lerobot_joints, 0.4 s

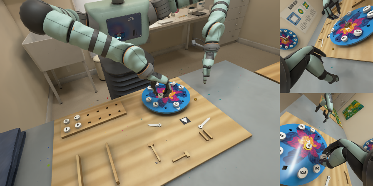R joints 113 47 -110 106 89 -27 37, 499 -9 91, 0 -1 -100, 50 87 -1, 16, tips 13 25 104, 18 53 105, 3 54 105. L joints 104 85 -113 121 79 -27 36, 480 237 79, 0 0 -100, -77 64 0, 48, tips 13 2 103, 12 -80 105, 5 -37 62. Torso joints 200. Base. Camera 915 -239 480, -74 25 -62, 40 91 -10
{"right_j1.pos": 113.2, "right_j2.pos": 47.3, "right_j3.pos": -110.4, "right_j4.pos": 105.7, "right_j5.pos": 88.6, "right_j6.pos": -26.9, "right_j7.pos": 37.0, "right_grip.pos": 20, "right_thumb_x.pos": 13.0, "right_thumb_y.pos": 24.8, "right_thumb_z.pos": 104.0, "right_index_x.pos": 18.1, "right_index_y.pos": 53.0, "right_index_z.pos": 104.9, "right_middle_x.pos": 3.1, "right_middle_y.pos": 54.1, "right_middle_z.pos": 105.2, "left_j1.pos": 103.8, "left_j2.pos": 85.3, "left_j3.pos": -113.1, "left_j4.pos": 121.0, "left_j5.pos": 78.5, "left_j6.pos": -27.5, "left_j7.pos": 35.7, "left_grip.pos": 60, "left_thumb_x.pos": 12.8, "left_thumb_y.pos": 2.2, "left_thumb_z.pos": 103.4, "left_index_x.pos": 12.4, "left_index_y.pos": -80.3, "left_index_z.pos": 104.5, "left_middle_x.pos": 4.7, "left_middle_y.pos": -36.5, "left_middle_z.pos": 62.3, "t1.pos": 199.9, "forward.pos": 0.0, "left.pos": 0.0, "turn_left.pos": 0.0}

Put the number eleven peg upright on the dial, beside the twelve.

{"right_j1.pos": 111.8, "right_j2.pos": 31.0, "right_j3.pos": -107.5, "right_j4.pos": 87.6, "right_j5.pos": 97.6, "right_j6.pos": -28.3, "right_j7.pos": 32.5, "right_grip.pos": 2, "right_thumb_x.pos": 14.0, "right_thumb_y.pos": 38.4, "right_thumb_z.pos": 100.0, "right_index_x.pos": 17.4, "right_index_y.pos": 44.3, "right_index_z.pos": 102.2, "right_middle_x.pos": 3.5, "right_middle_y.pos": 48.4, "right_middle_z.pos": 103.2, "left_j1.pos": 104.1, "left_j2.pos": 85.5, "left_j3.pos": -113.1, "left_j4.pos": 121.2, "left_j5.pos": 78.8, "left_j6.pos": -27.7, "left_j7.pos": 35.6, "left_grip.pos": 59, "left_thumb_x.pos": 13.0, "left_thumb_y.pos": 2.2, "left_thumb_z.pos": 103.8, "left_index_x.pos": 12.9, "left_index_y.pos": -80.4, "left_index_z.pos": 104.6, "left_middle_x.pos": 4.7, "left_middle_y.pos": -36.5, "left_middle_z.pos": 62.2, "t1.pos": 198.6, "forward.pos": -0.1, "left.pos": 0.0, "turn_left.pos": 0.0}
